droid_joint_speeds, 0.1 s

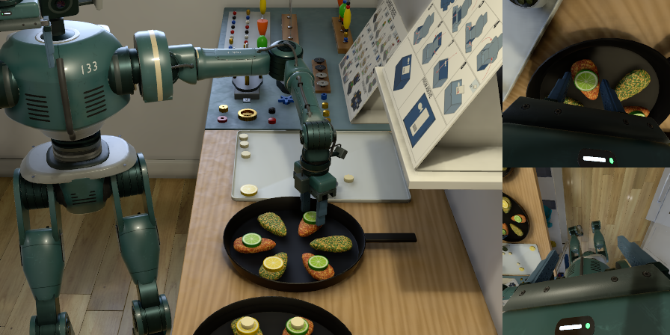R joints 159 15 -117 76 -27 105 -126, 346 -67 475, 0 0 -100, 0 -100 0, 110. L joints 17 89 -27 96 88 -80 111, 368 526 40, 1 0 -100, 97 25 1, 54. Torso joints 392. Base. Camera 1650 70 1014, -82 20 -53, 24 97 -1

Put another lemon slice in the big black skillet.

[0.00, 0.00, 0.00, 0.00, 0.00, 0.00, 0.00, 0.00, 0.07, 0.08, 0.07, 0.03, 0.09, -0.13, 0.00, 0.51, 0.000, 0.000, 0.000, 0.00]
